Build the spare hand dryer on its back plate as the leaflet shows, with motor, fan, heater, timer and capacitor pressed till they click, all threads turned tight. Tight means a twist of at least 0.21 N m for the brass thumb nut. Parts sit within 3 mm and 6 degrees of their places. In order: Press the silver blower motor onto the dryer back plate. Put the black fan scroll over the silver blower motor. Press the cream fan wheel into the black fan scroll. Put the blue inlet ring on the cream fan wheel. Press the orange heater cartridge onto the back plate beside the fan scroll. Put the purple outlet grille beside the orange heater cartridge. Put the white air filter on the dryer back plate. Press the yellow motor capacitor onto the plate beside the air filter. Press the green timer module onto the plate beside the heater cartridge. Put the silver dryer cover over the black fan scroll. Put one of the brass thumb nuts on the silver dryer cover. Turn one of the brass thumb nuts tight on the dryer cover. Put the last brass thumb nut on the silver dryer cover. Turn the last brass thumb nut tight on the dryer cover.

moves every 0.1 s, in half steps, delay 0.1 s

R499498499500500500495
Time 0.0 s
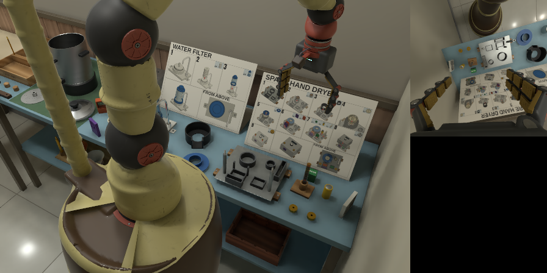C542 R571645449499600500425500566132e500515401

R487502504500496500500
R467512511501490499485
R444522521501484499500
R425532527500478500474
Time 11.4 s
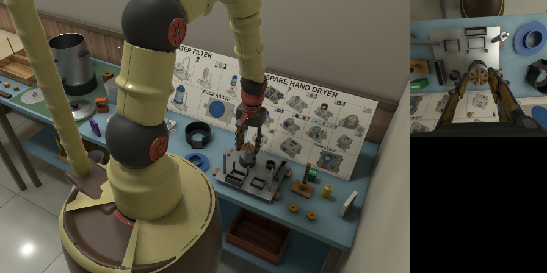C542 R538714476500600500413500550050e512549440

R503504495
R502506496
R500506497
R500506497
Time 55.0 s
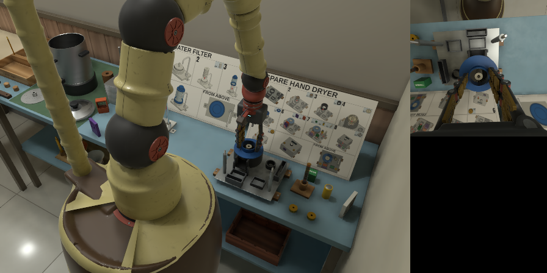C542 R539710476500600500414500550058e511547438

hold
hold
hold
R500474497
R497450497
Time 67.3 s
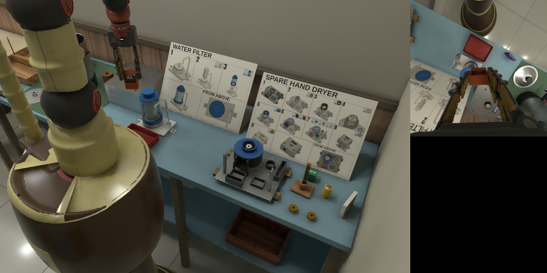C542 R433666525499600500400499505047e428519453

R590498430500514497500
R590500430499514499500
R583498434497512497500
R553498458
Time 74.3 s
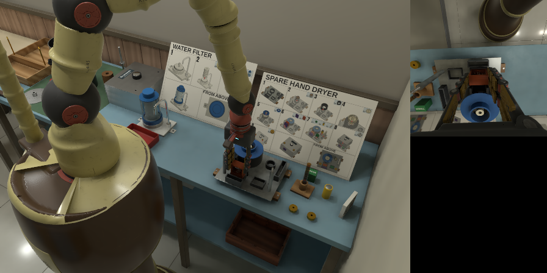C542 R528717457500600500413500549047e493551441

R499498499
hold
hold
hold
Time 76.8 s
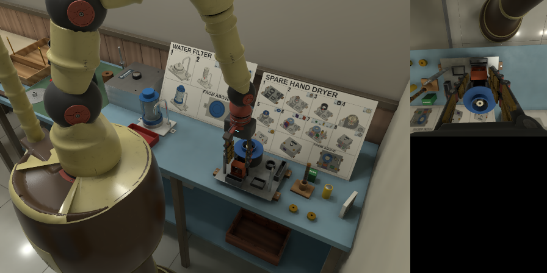C542 R528704456501600500413501549053e483538437

R477412513500502503500
R461430522500504503500
R444446534499504501503
R425466542500504500500
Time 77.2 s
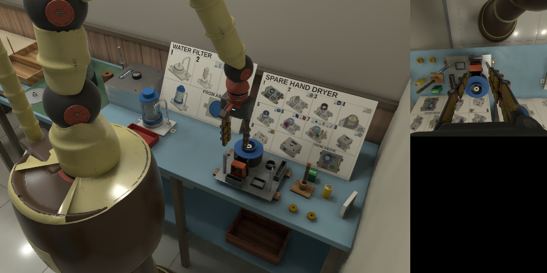C542 R523688459500600500414500550053e474529435

R411480550501504501504
R402490553501506501500
R402494555501506501506
R402496555501506501500
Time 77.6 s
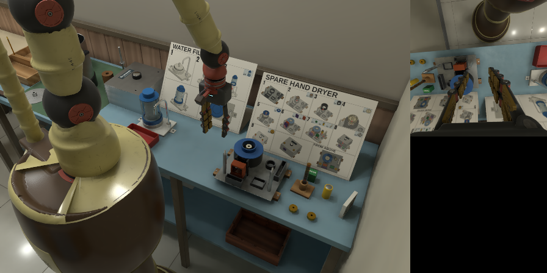C542 R503683470501600499416501554057e459524439

R402494555501506504500
R399494555501506504500
R399494555503506503503
R401496554503506503500
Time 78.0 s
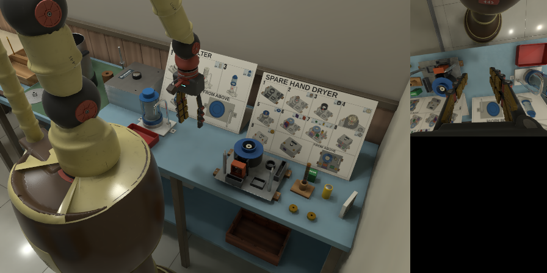C542 R482683482501600499418501558060e448522444

R401496554503508503500
R402494555503508503500
R402494555503506503503
R402494555503506503500
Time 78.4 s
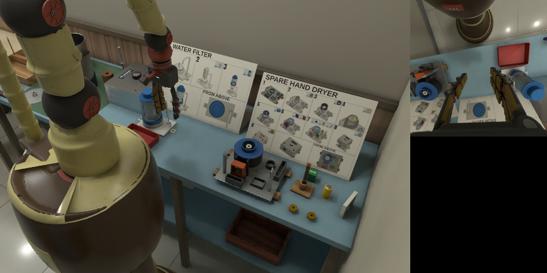C542 R464682493501600499421502561062e441521447

R402494555503506503500
R402494553501506504500
R402494553501506504503
R402494555501506504500
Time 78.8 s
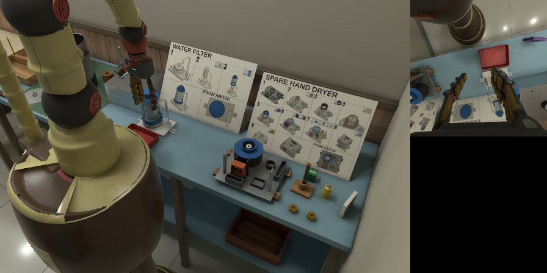C542 R441681506501600499424502565066e430522454

R402494555503506503500
R401496554503506503500
R401494554501506504504
R401494554501506504500
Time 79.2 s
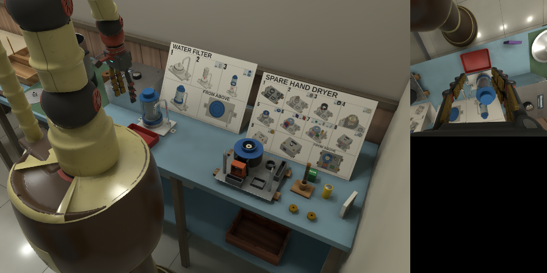C542 R423681517502600499427502568068e423524459

R401494554503506503500
R402494555503506503500
R404494551501506504500
R406494536501506504500
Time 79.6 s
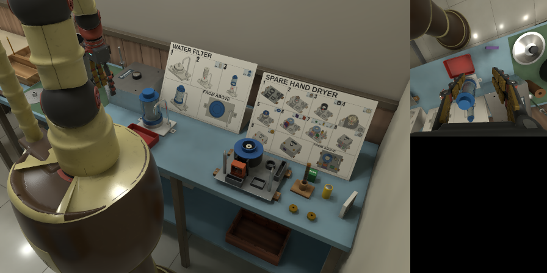C542 R399680530501600500430501572072e411528467

R413498513501506501503
R432510478
R452528452
R475562458
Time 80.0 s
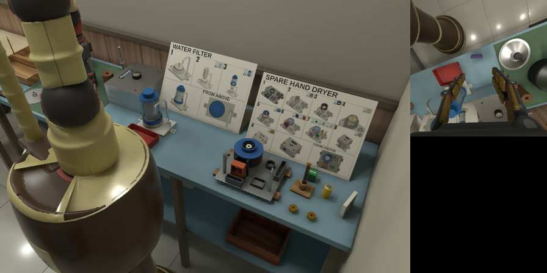C542 R383682530501600500433501574072e403530468

R491590481
R500602497500500503500
R501594501
R501576499
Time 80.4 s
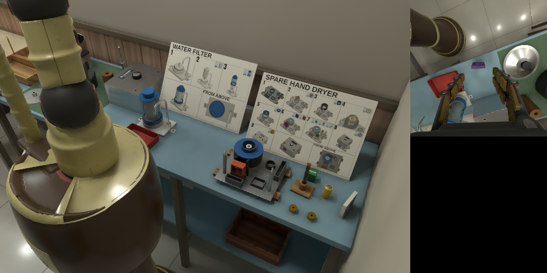C542 R381698527501600499433501574075e400539475

R500558497
R500538494
R500522494
R500508497
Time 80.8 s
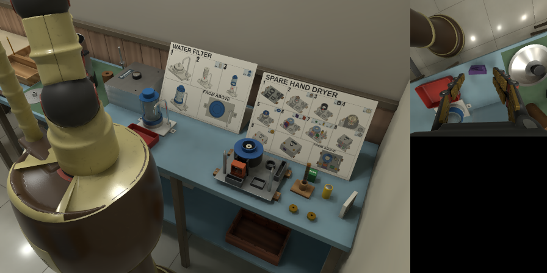C542 R381712527500600500433500574075e397549483

hold
R501498499
hold
hold
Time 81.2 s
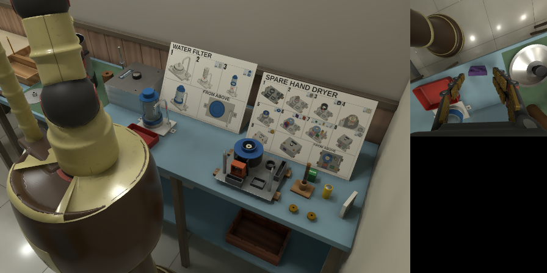C542 R381713527500600500433500574075e397550483

hold
R500496494
R502496493
hold
hold
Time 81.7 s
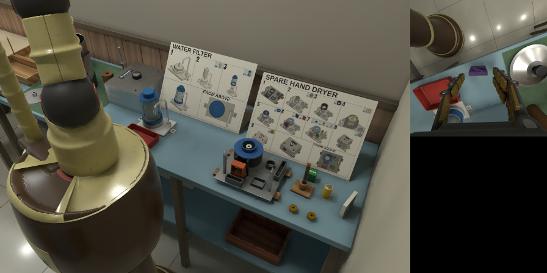C542 R381713526500600500433500574075e397549483

hold
R500498497
R502504496
R503508495
R503508495
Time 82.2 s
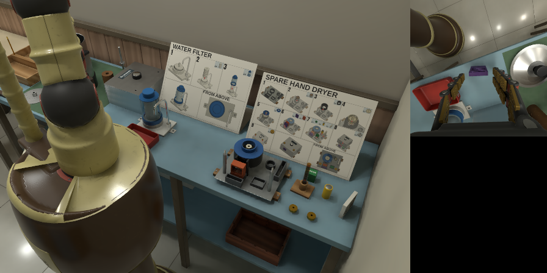C542 R381714526500600500433500574075e397550483

R502506496
R502508496
R502508496
R500508497
